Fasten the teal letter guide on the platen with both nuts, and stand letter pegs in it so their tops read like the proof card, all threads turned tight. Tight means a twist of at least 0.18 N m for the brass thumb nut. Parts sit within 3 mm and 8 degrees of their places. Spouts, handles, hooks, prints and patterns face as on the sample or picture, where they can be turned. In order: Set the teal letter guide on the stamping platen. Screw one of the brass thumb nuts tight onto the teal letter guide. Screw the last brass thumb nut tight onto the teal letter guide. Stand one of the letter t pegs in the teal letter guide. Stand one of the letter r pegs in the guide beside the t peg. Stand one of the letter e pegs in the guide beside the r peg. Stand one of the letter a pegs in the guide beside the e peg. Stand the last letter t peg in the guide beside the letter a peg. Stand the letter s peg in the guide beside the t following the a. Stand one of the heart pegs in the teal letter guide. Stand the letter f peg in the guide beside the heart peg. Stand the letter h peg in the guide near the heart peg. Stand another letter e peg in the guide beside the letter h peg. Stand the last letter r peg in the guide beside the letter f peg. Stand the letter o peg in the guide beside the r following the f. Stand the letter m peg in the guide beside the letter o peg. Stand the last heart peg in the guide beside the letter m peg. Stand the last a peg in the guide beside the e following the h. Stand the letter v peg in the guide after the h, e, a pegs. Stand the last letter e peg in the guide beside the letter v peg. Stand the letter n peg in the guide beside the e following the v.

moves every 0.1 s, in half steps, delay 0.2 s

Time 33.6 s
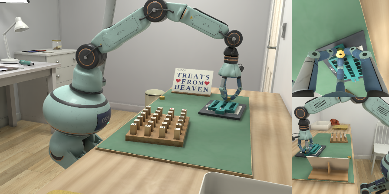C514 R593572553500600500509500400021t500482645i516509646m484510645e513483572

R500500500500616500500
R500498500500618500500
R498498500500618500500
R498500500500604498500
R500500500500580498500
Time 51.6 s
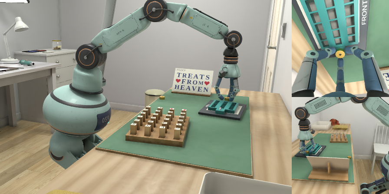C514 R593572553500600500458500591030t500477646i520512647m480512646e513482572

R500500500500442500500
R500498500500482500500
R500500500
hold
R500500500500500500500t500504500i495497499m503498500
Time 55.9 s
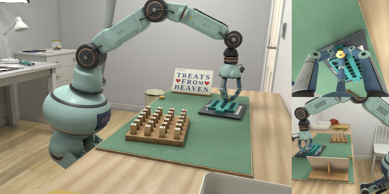C514 R593573553500600500516500401020t500482646i517506646m486512646e513483572

R498500500500608500500m509484492
R498500500500568500500
R498500502500524500500t500513494i483496492m507481493
R498500504500506500500
Rm507480492
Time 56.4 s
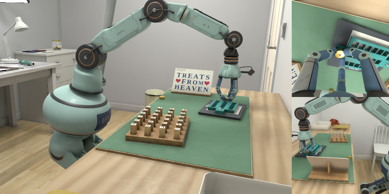C514 R593573552500600500437500423019t500481646i513510646m488513645e513483571

hold
R500500504500508500500
R500500504502548500500i485495492m506481492
R500500504502592500500
R500500504500612500500
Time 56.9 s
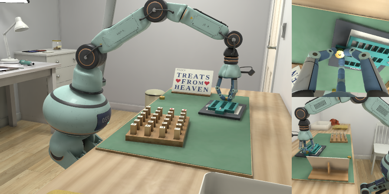C514 R593573552500600500433500426019t500481646i513511645m487512645e513483571

R500500502500606500500i482495492m510484492
R500500500502568500500i482491491m512493494
R498500500500526500500i480492490m513500496
Ri480492489m514501495
hold
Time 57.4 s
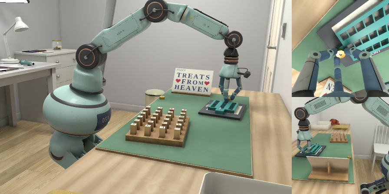C514 R594573553500600500400500499020t500483646i516510646m482499644e513483572

Rt500510495i483493491m512500496
Rt500504498i492497497m505500499
Rt500499500i501500500m499500500
Rt500497500i502502500m497501500
Rt500496500i504503500m496503500
Rt500494500i505504500m495507501
Rt500493500i504502500m497509501
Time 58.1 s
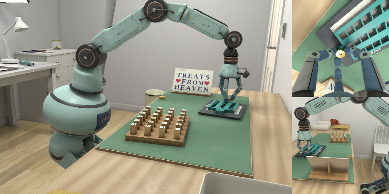C514 R593573553500600500400500501024t500480646i518511647m480501645e513483572

Rt500496500m499508501
Rm500505501
R500492500m500503501
R500482500500496500500
R500466500
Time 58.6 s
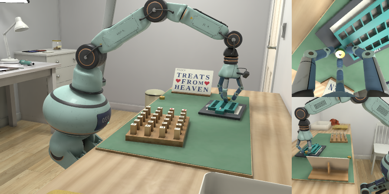C514 R593573553500600500400500501035t500474646i522513647m478511646e513483572

R500448500m500501500
R490446504500492500500
R476456508500480500500
R456472516500458500500
R436488522500434500500
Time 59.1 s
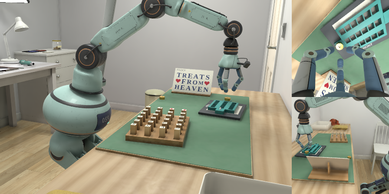C514 R592561553500600500400500495036t500474646i522513647m478513647e510479572

R420496528500418502500
R408498532500406502500
R404498534500402502500
R404498532500402500500
R404500532500402500500
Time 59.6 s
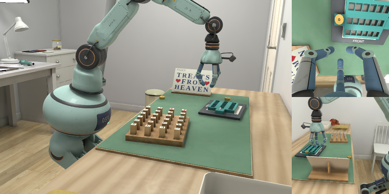C514 R571559561500600500428500430036t500474646i522513647m477513647e495463576

R404500532498402502500
R404500534498402502500
R404498534500402502500
R404498532500402502500
R408500530500406502500
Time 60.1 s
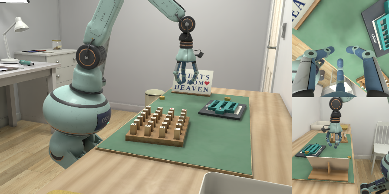C514 R544559570501600500513500401036t500474646i522513647m477513647e475450581

R424504526500422502500
R440510522498438502500
R464524512500460502500
R482540506500480502500
R494546502500494502500
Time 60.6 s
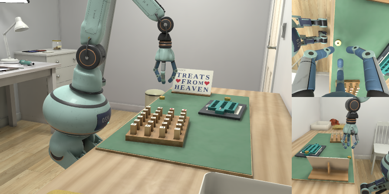C514 R523561577501600500577499436036t500474646i522513647m477513647e456444584

R500546502
R500536500
R500524500
R500512500
hold
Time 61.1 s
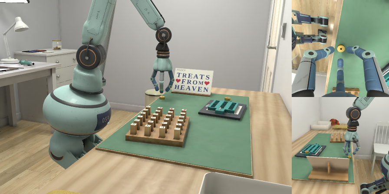C514 R522572577500600500580500440036t500474646i522513647m477513647e463445583

hold
R502506498
R502514496
R502524496
R500530500
R500524500
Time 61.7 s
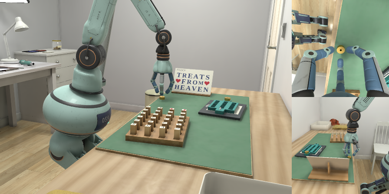C514 R522574577500600500580500440036t500474646i522513647m477513647e466446583

R500514500
R500506500
R500502500
hold
R500500500
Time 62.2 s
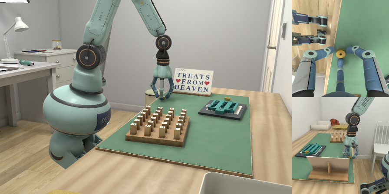C514 R522579577500600500580500440036t500474646i522513647m477513647e470448582

Rt500505500i496497500m504498500
Rt500509500
Rt500504500i496497500m504498500
Rt500504500i495497500m504497500
Rt500503500m504497500
Rt500501500i497499499m502499499
